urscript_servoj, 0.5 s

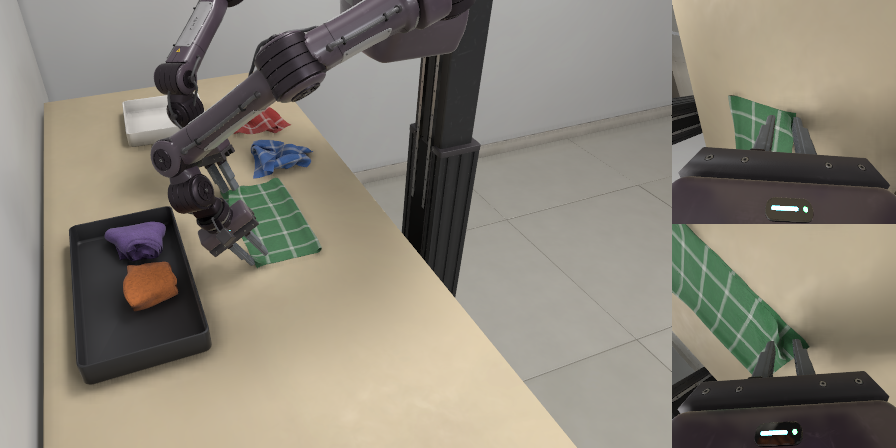R joints 68 28 -107 71 -58 17 -92, 424 -107 27, -32 33 -89, 62 -64 -46, 25. L joints 74 9 -129 46 -73 36 37, 432 176 29, -52 1 -85, 85 -1 -52, 25. Torso joints 851. Base. Camera 620 1109 803, -30 -75 -60, -93 37 0
servoj([1.1834, 0.4956, -1.8703, 1.2348, -1.0110, 0.3021, -1.6011]) # right
rq_move(197) # right
servoj([1.2866, 0.1505, -2.2504, 0.7973, -1.2784, 0.6202, 0.6432]) # left
rq_move(198) # left
set_torso([0.851])
set_base([0.000, 0.000, 0.0000])

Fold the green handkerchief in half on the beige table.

servoj([1.2399, 0.5477, -1.8521, 1.3797, -1.0365, 0.1349, -1.4681]) # right
rq_move(185) # right
servoj([1.3754, 0.3918, -2.1026, 1.1655, -1.1610, 0.3435, 0.7911]) # left
rq_move(186) # left
set_base([0.000, 0.000, -0.0005])
